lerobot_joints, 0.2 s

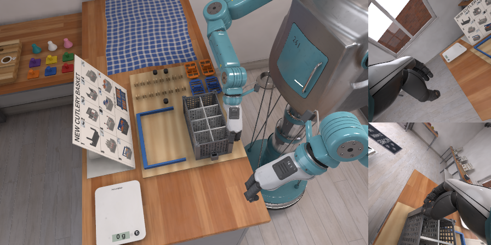R joints 70 11 -93 93 56 -49 22, 396 102 137, 0 0 -100, 39 92 0, 12, tips 16 33 124, 22 59 125, 4 61 125. L joints 87 73 -64 105 76 -80 30, 480 390 393, 0 0 -100, -100 1 0, 40, tips 15 -19 124, 21 -74 125, 4 -74 125. Torso joints 497. Base. Camera 706 564 1027, -15 -54 -83, -94 34 -5
{"right_j1.pos": 70.5, "right_j2.pos": 11.3, "right_j3.pos": -92.8, "right_j4.pos": 93.1, "right_j5.pos": 55.8, "right_j6.pos": -49.4, "right_j7.pos": 22.0, "right_grip.pos": 13, "right_thumb_x.pos": 16.0, "right_thumb_y.pos": 32.6, "right_thumb_z.pos": 124.1, "right_index_x.pos": 22.2, "right_index_y.pos": 58.8, "right_index_z.pos": 125.4, "right_middle_x.pos": 3.6, "right_middle_y.pos": 60.9, "right_middle_z.pos": 125.3, "left_j1.pos": 87.0, "left_j2.pos": 73.0, "left_j3.pos": -63.6, "left_j4.pos": 104.9, "left_j5.pos": 75.8, "left_j6.pos": -79.6, "left_j7.pos": 30.1, "left_grip.pos": 42, "left_thumb_x.pos": 14.8, "left_thumb_y.pos": -19.1, "left_thumb_z.pos": 124.2, "left_index_x.pos": 21.0, "left_index_y.pos": -73.9, "left_index_z.pos": 125.2, "left_middle_x.pos": 4.2, "left_middle_y.pos": -74.3, "left_middle_z.pos": 125.4, "t1.pos": 497.4, "forward.pos": 0.0, "left.pos": 0.0, "turn_left.pos": 0.0}

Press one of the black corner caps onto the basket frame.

{"right_j1.pos": 70.4, "right_j2.pos": 11.1, "right_j3.pos": -93.5, "right_j4.pos": 92.6, "right_j5.pos": 55.6, "right_j6.pos": -48.6, "right_j7.pos": 22.2, "right_grip.pos": 0, "right_thumb_x.pos": 18.2, "right_thumb_y.pos": 51.3, "right_thumb_z.pos": 117.6, "right_index_x.pos": 20.7, "right_index_y.pos": 45.9, "right_index_z.pos": 120.4, "right_middle_x.pos": 4.1, "right_middle_y.pos": 55.1, "right_middle_z.pos": 123.0, "left_j1.pos": 87.1, "left_j2.pos": 73.0, "left_j3.pos": -63.6, "left_j4.pos": 104.9, "left_j5.pos": 75.9, "left_j6.pos": -79.7, "left_j7.pos": 30.1, "left_grip.pos": 42, "left_thumb_x.pos": 14.6, "left_thumb_y.pos": -18.8, "left_thumb_z.pos": 124.0, "left_index_x.pos": 21.0, "left_index_y.pos": -74.1, "left_index_z.pos": 125.2, "left_middle_x.pos": 4.3, "left_middle_y.pos": -74.5, "left_middle_z.pos": 124.9, "t1.pos": 497.3, "forward.pos": 0.0, "left.pos": 0.0, "turn_left.pos": 0.0}
